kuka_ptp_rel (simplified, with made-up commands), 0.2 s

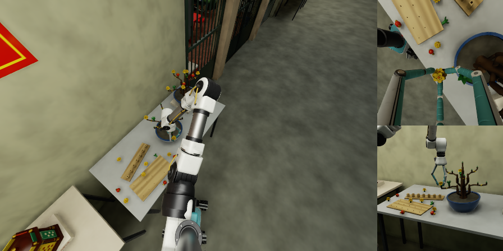R joints 24 125 -72 132 95 -41 99, 159 -569 245, -6 5 -100, -1 -100 -5, 30, tips 0 -22 198, 17 10 196, -20 12 198. Torso joints 525. Base. Head -83 58. Camera -24 -71 1256, 6 -53 -85, -99 -12 0

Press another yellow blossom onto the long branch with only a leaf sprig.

PTP_REL {A1 0.50, A2 0.84, A3 0.72, A4 -0.04, A5 1.71, A6 -0.94, A7 -1.29}
GRIP(16.1)
